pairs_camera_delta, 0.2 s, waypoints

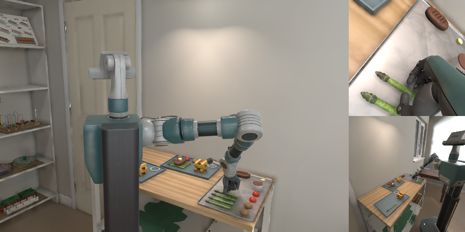R 270 406 1341, -14 99 7, 49 1 87, 8, tips 18 30 106, 18 64 107, 6 43 74, -10 40 66, -21 39 60. Base. Camera 691, 3 -98 -22

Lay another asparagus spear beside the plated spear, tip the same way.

position x=+1 y=+6 z=+1 grip=+1 thumb thumb_x=+0 thumb_y=+0 thumb_z=+0 index index_x=+0 index_y=+0 index_z=+0 middle middle_x=+0 middle_y=+0 middle_z=+0 ring ring_x=+0 ring_y=+0 ring_z=+0 little little_x=+0 little_y=+0 little_z=-1 | base forward=+0 left=+0 turn_left=+0.0
